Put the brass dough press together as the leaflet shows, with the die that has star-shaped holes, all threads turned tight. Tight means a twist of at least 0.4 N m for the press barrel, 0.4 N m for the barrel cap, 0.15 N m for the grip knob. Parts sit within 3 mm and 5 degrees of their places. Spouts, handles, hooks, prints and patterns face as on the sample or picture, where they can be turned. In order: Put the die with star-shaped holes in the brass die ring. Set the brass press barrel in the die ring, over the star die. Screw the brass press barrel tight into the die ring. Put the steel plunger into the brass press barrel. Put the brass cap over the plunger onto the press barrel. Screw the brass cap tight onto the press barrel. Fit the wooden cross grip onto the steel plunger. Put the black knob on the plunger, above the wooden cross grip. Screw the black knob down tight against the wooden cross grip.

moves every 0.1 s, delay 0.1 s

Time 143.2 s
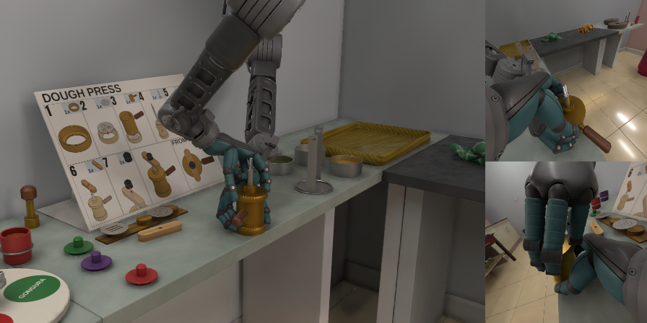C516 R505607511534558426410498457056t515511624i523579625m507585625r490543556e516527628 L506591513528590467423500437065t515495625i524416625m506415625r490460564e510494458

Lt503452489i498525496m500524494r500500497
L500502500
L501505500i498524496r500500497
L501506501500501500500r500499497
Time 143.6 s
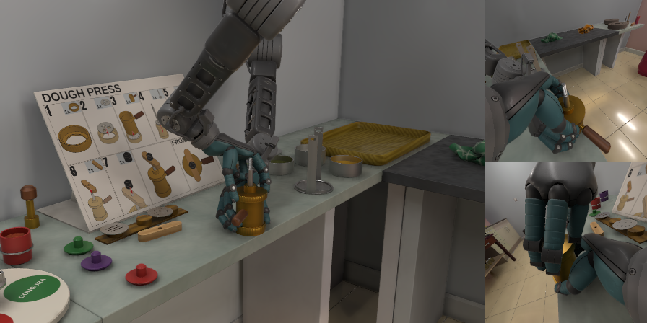C516 R505607511534558426410498457056t515511624i523579625m506585625r490543556e516526628 L506591513528590467423501436064t516495625i524416625m506415625r490460561e510494458

L501505501500504500500
L502505501500507500500r500499498
L502504501500511500500
L502504501500513500500t498452489r500499498e490500510
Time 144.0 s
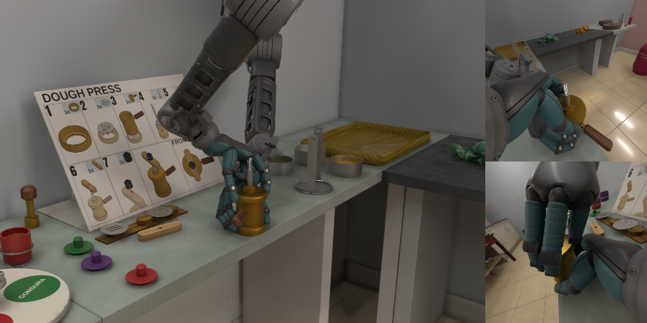C516 R504607510534558426410498457056t516511625i523579625m506585625r490543556e516526628 L506591513525590465417501444064t520496625i524416625m506417624r490458557e509495460

L502504501500514500500
L502504500500515501500t495451488m500521495r500499499
L503504501500515501500
L502504500499516501500t493451489
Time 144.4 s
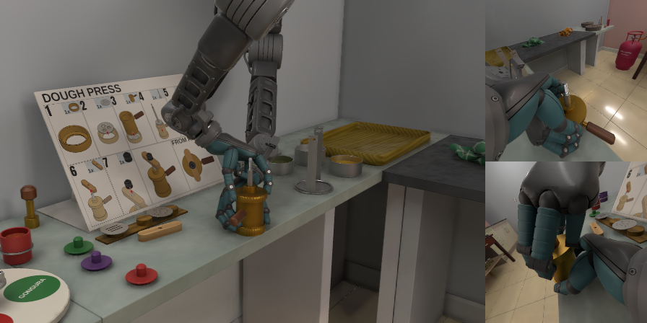C516 R504607510533558425409498458056t517511625i523579625m506585625r490543556e517527628 L506592513519590462409502458064t521496625i524416625m505417624r490457556e506495463

L503504500499516501500
L502504499499514501500t491451488m501520496
Rt500548484m500473493 L501504498500511501500t489451488
L501504498500509501500
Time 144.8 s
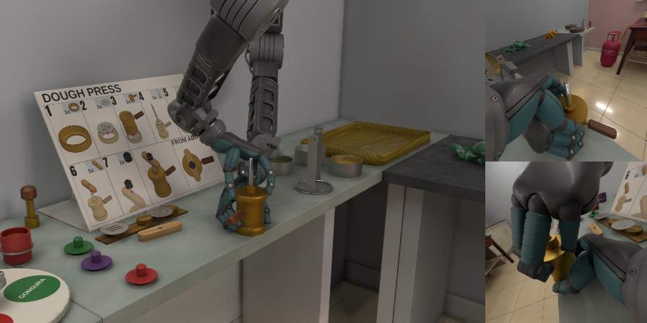C516 R505607511532558425409497459056t518510625i523578625m506584624r490543556e518527628 L506592514513590459404502474063t523496625i523416625m505418624r490457556e503495467

Rt498549484m500474494 L501504497499508501500t487451488
R500500500500500500500 L500500500500500500500
Lt486451488i500524497m502519497
hold
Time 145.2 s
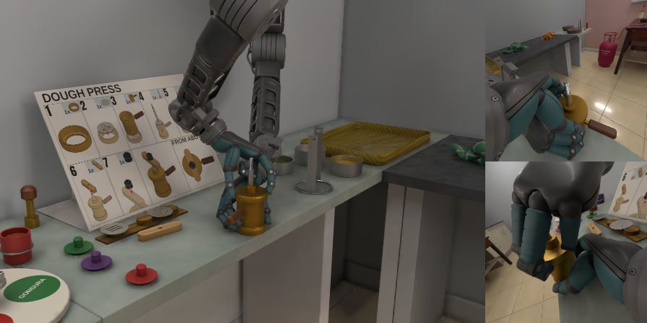C516 R505607510529558424407496462056t518510625i523578625m506583624r490543556e520527627 L507591514514590459404503472064t519495625i523416625m505418624r490457556e504495467

L500501500
Rt497549484i499482497m501475494 Lt489452487m501521495
hold
R494499499 L495501499
R488498499t496549484 L489500500
